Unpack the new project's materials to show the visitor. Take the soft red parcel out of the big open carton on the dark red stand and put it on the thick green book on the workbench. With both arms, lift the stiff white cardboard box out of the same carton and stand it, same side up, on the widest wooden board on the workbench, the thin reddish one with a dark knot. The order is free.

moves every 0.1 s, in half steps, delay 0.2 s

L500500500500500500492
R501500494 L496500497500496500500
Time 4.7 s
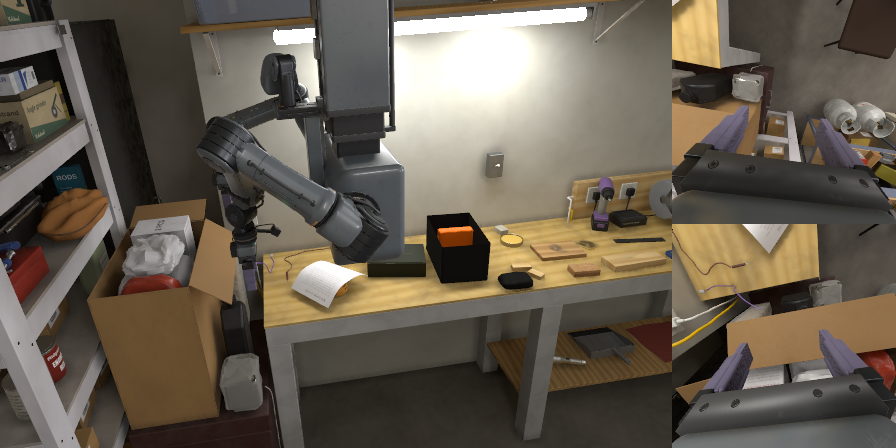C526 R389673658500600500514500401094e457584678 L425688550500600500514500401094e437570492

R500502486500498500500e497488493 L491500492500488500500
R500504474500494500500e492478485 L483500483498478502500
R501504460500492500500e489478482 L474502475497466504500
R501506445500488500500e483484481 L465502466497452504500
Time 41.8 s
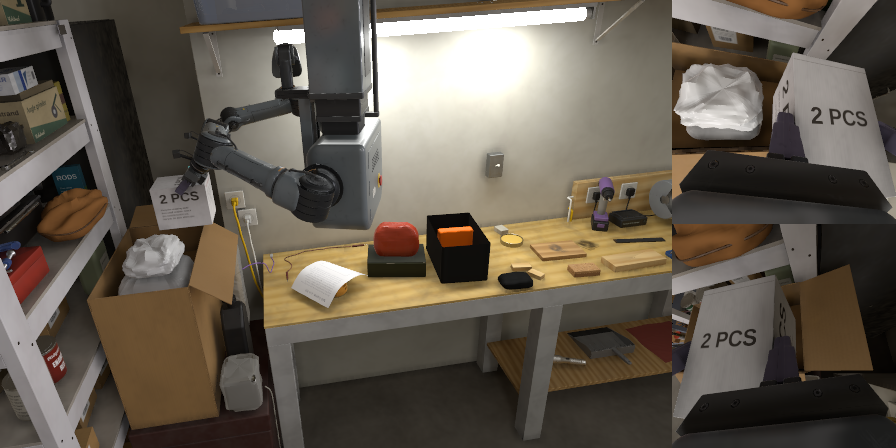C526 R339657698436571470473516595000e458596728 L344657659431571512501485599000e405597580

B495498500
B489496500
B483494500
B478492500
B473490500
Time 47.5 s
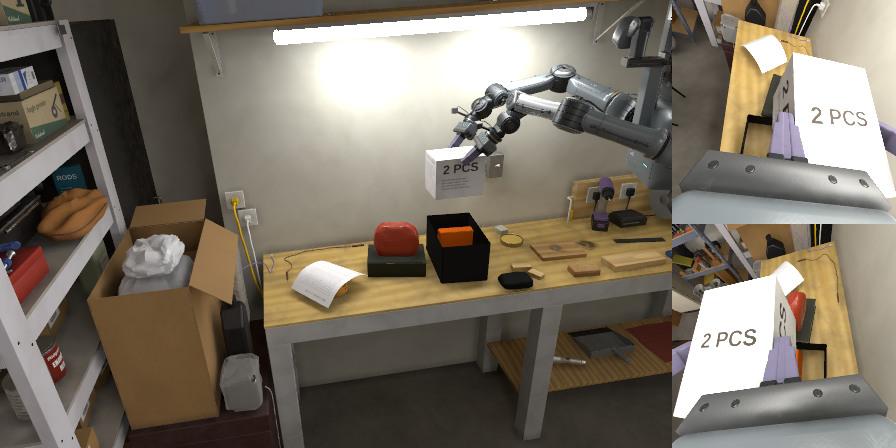C526 R607657733436571470473516595000e730596764 L612657694431571511501485599000e677597616

B432475500
B433476501
B434476501
B436476500
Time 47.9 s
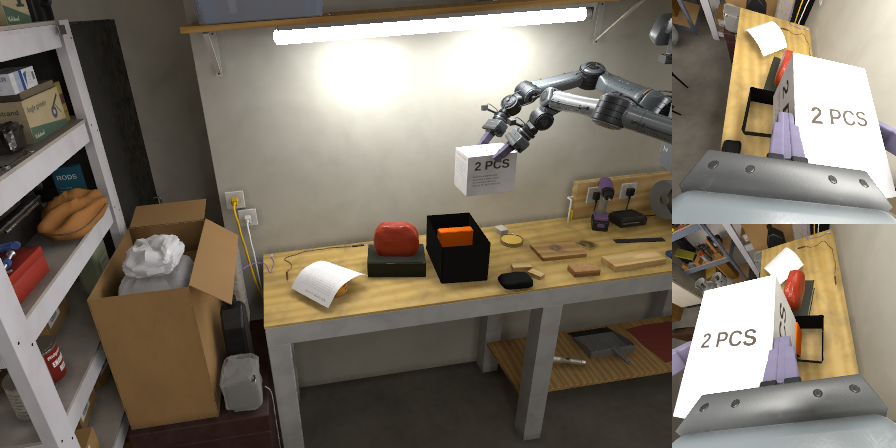C526 R643657738436571470473516595000e762596769 L648657699431571511501485599000e709597621

B438477500
B441478500
B444480500
B447481500
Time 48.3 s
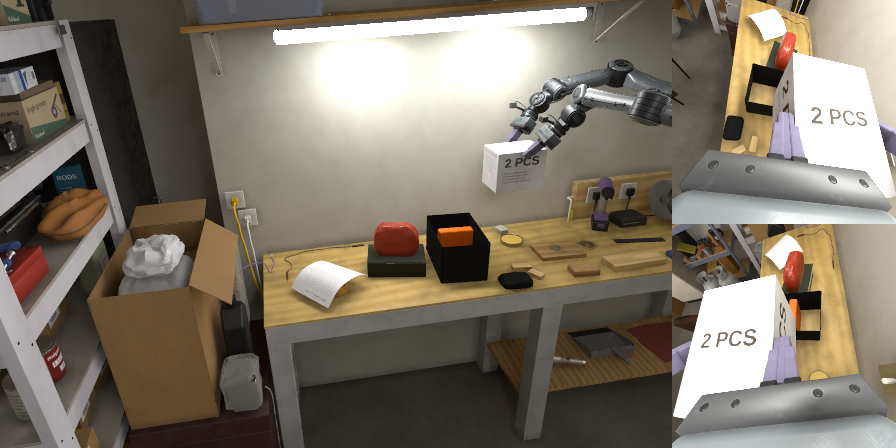C526 R673657742437571470472516595000e792596773 L678657703431571511501485599000e739597625

B450482501
B454483501
B459485500
B464486500
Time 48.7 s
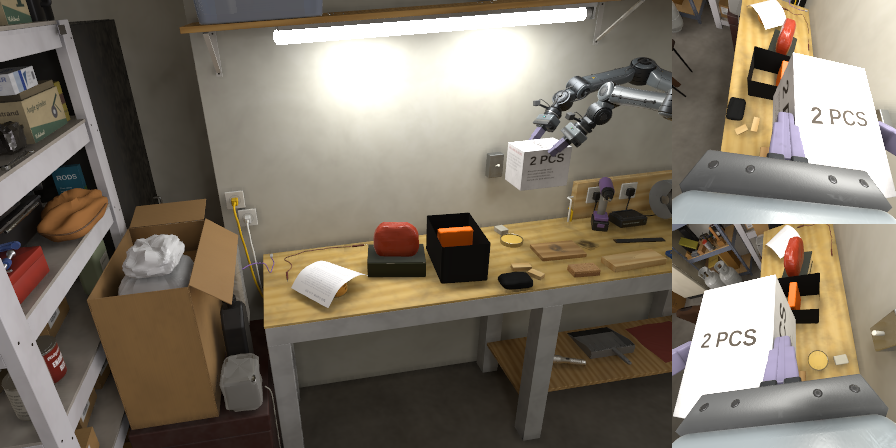C526 R698657745437571470472516595000e817596776 L703657706431571511500485599000e764597628

B469488500
B474490500
B479493500
B484495500
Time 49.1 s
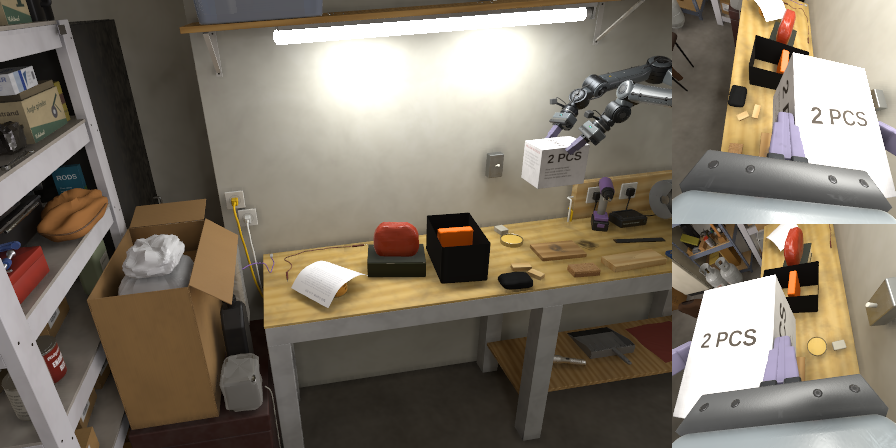C526 R715657748437571470472516595000e834596779 L720657709431571511500485599000e782597630

B490496500
B495498500
hold
hold
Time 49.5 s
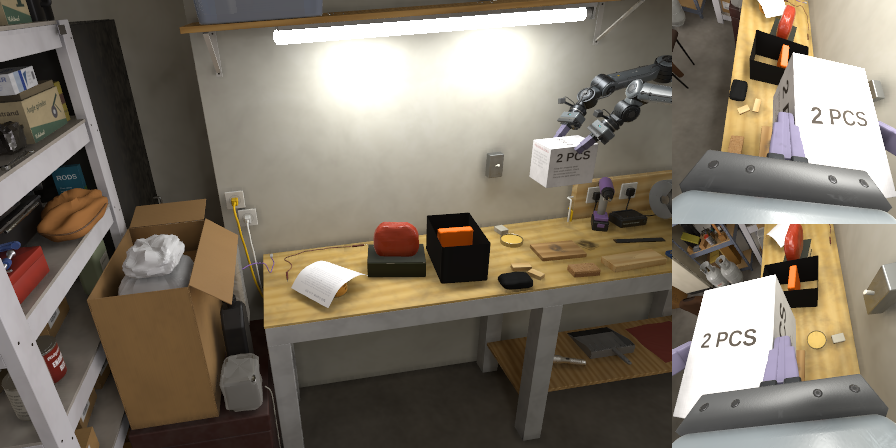C526 R723657749437571470472516595000e842596780 L728658709431571511500485599000e790597631

hold
hold
hold
R501502470 L502500525
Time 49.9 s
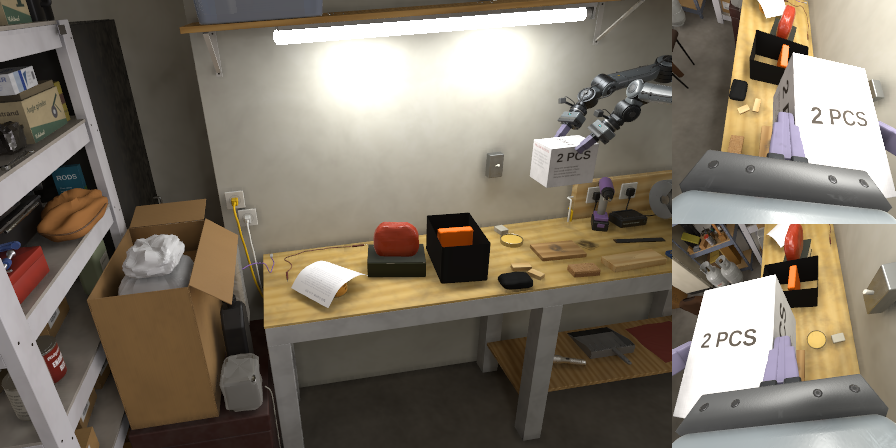C526 R723657749437571470472516595000e842596780 L728657709431571511500485599000e790597631

R505520470 L506520523
R509548469 L511546522510506504500
R513568468 L513566522
R516580466496494501500 L517580521
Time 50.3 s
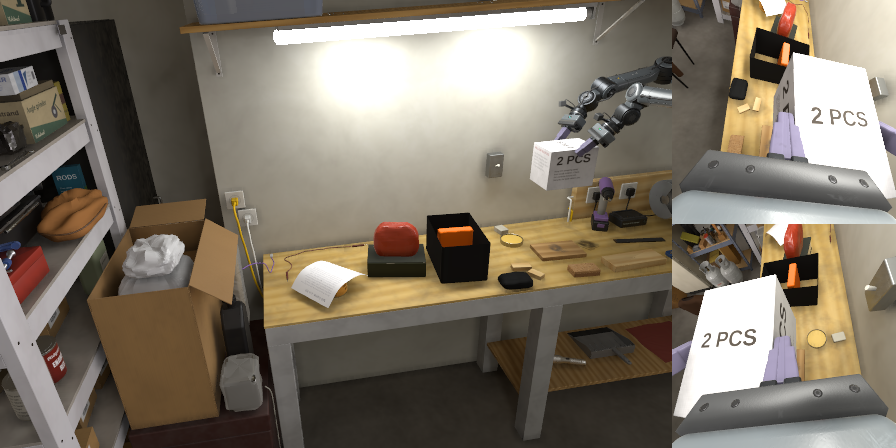C526 R724662749436571470472516595000e842597780 L729662709431571511500485599000e789598631

R517586468 L519584521510508504500
R518588466 L517584521
R516588466494492501500 L517586521
R517588468 L519586521508506501500
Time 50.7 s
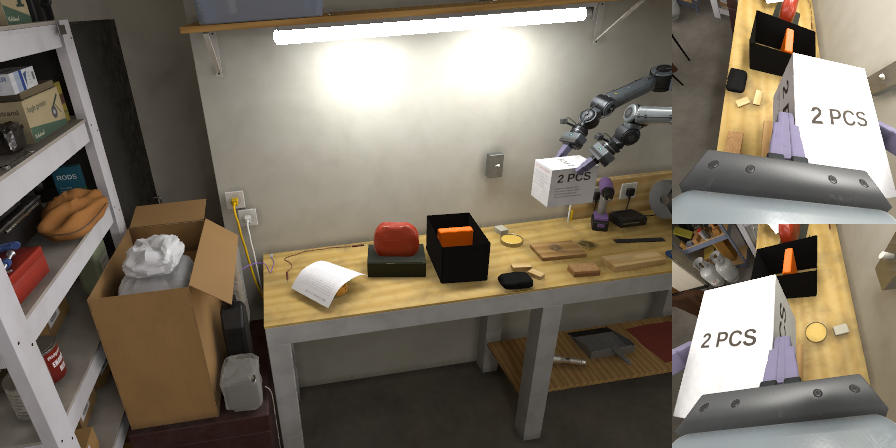C526 R727682748436571471474515595000e842606783 L732682709430571512502485599000e787608631

R515588468494492501500 L518584523508508501500e503544505
R513588468 L514584523e505544509
R510586467 L513582522
R505582468496492501500 L508580524e504558503
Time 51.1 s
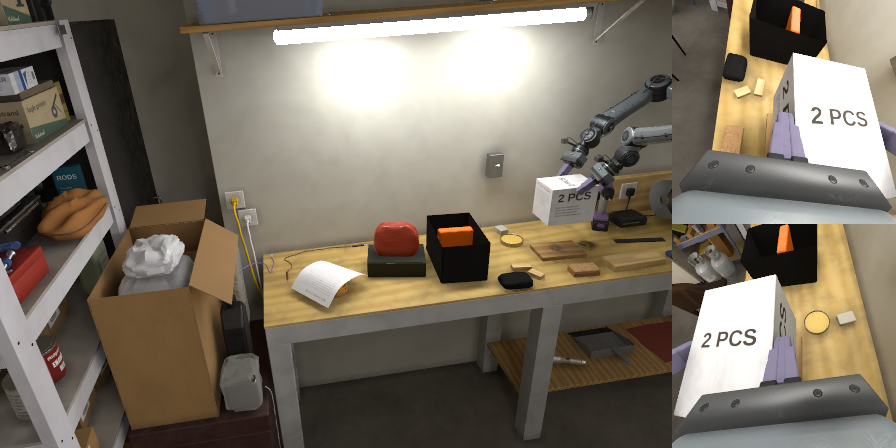C526 R731701747436571471474515595000e841616783 L735701708431571513503485599000e786620632

R501582470 L504578525e506566499
R499580469493492503500 L502576525508508503500e509568495
R499576469 L502572525e513564496
R497564469 L502560525e514554498
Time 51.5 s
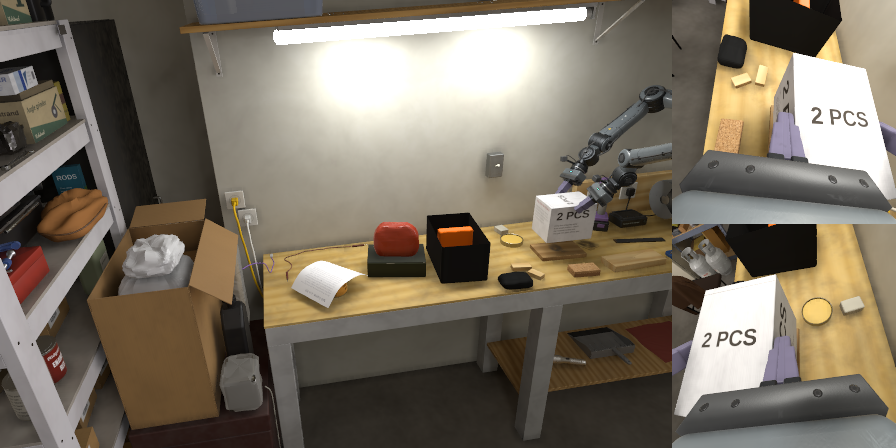C526 R733721747436571472475515596000e837627781 L736722708431571513503485599000e788634634

R497550469496492501500 L502544525e512544498
R495532471 L502526527e509530495
R495520471 L500514526e507520497
R495508471 L500504526e504512499
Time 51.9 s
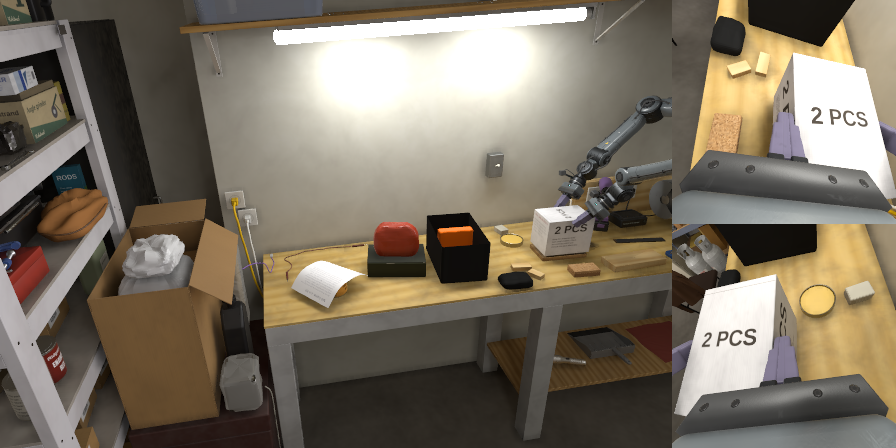C526 R733739747435571472475515596000e834637776 L736739707431571514504485599000e791647633

R499506467494492501500 L500506522e503512494
Le504508501
hold
hold
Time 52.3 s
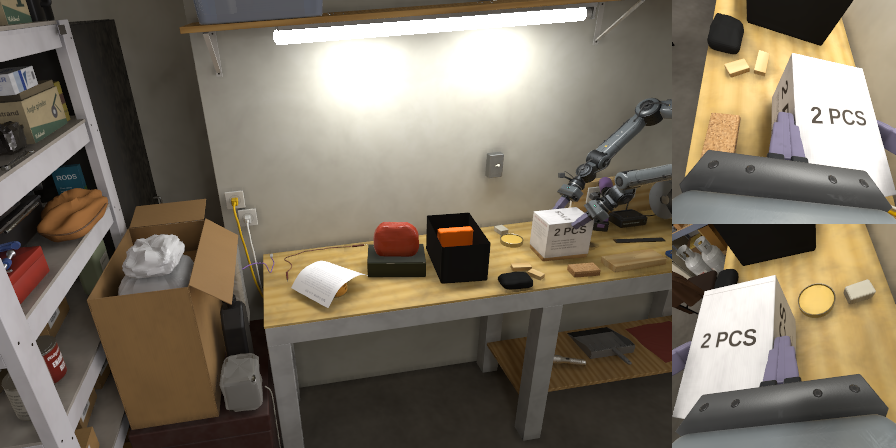C526 R732740747435570472475515596000e833640775 L736741708430570515505484599000e792651632

R501506472 L503506517506504499500
R500506476 L504506513
R500506486 L504504503
R499504496 L505502493
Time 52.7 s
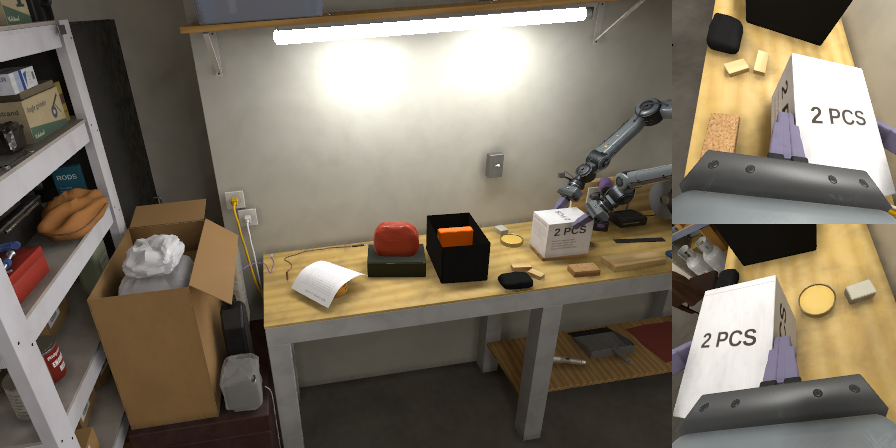C526 R732740747435570471475516595000e833640775 L736741708430570516505483598000e792651631

R499496506 L507496485
R500484514 L502480478
R499462518 L501460484
R502446512500500500540 L503446492500500500540
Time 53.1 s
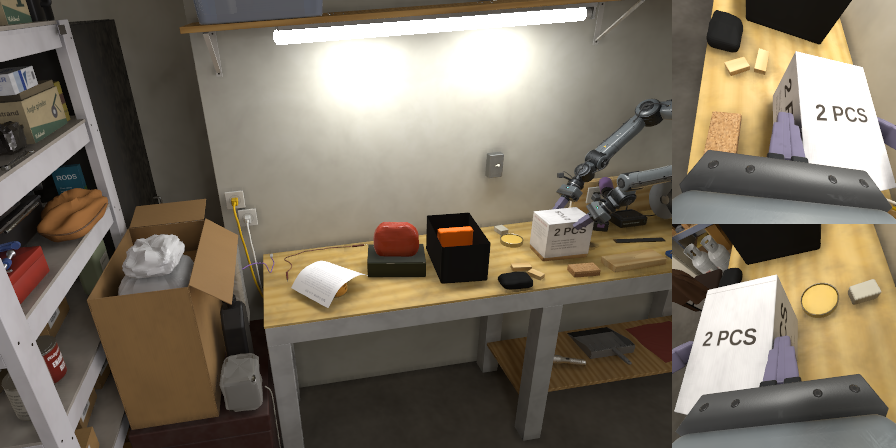C526 R732741747436570468472518594000e833640775 L737741706430570518507482598000e790650628

R503432505500500500540e530468529 L505432497500500500540
R506422501500500500540 L506424501500500500540
R508416499500498500540 L506416503500500500540
R509412497500498500540 L507412505500500500540
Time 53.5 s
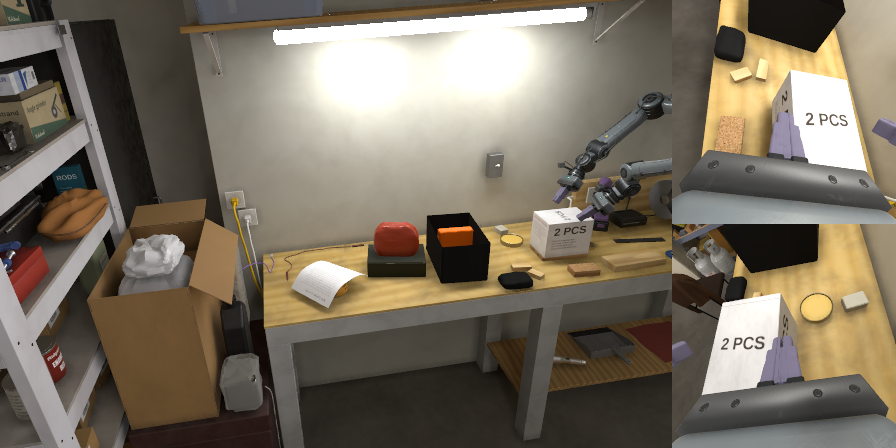C526 R733727750436570468472517594009e837634780 L738727704430569518507481598000e785644623

R509414495500500498540 L509416506500500500540
R509422495500500498540 L509422506500498500540e495462505
R507442497500500500535 L505440505500498500540e499470508
R504462499 L503462505498500500533
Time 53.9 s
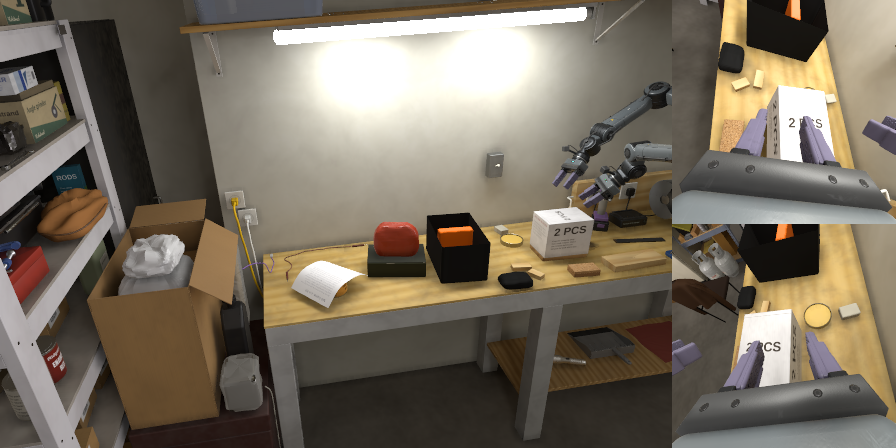C526 R735708749436570468472517594066e844624785 L740709705430569519507481598054e782637620

R502482498 L502484500
R500494500
hold
hold
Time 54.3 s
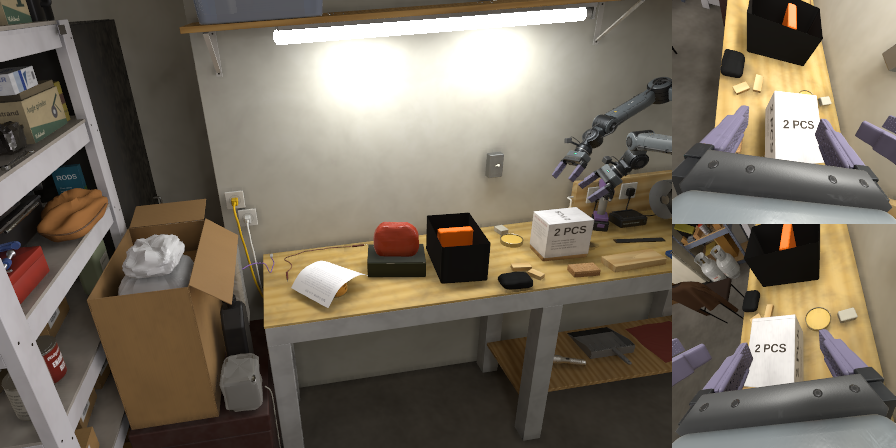C526 R736701749436570468472517594094e847620787 L740701705430570518507482598094e782632621

hold
hold
hold
hold
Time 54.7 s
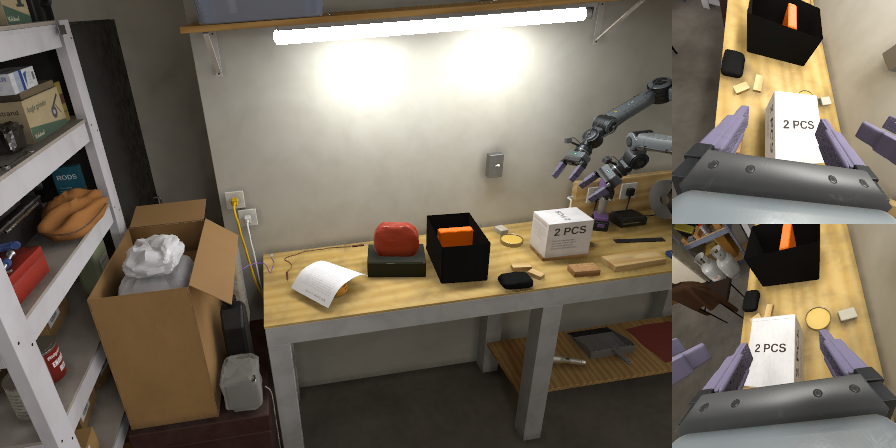C526 R736701749436570468472517594094e847620787 L740701705430570518507482598094e782632621

hold
hold
hold
hold
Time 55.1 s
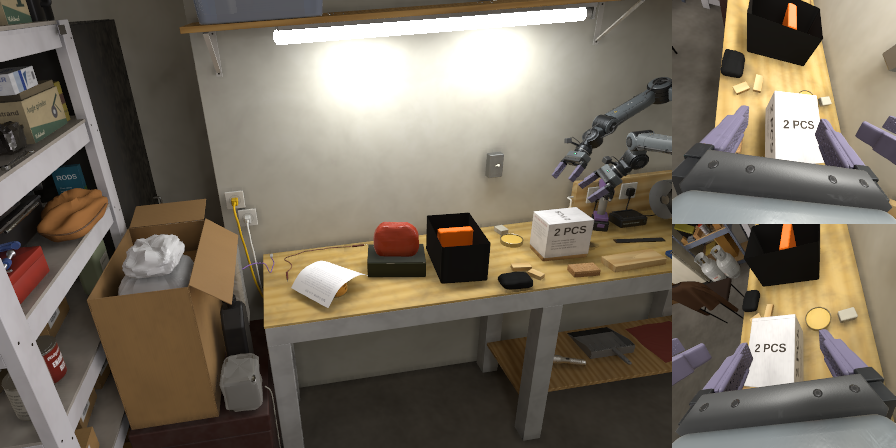C526 R736701749436570468472517594094e847620787 L740701705430570518507482598094e782632621

done
